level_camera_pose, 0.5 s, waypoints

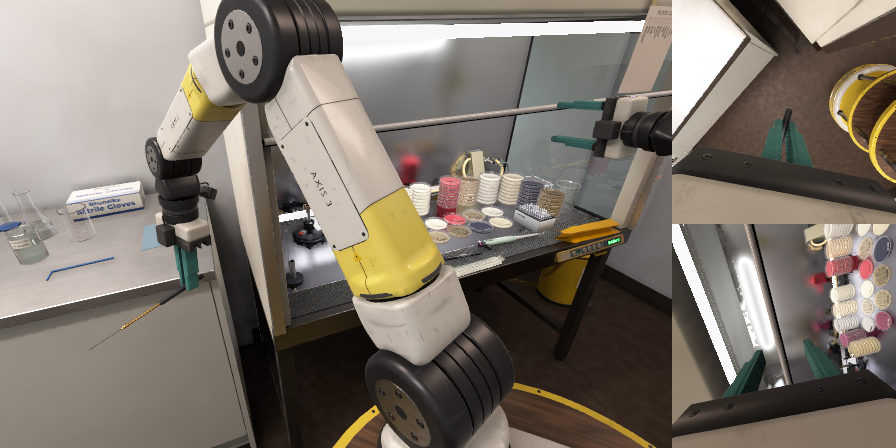R 497 183 787, -36 10 93, 4 99 -10, 61. L -316 443 582, -9 99 -9, 80 2 -59, 9. Camera 671, -1 48 88, 100 2 0
R624546447464510593504599490061 L421611396491599491580502441009

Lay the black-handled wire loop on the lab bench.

L391615427482598497542504409001
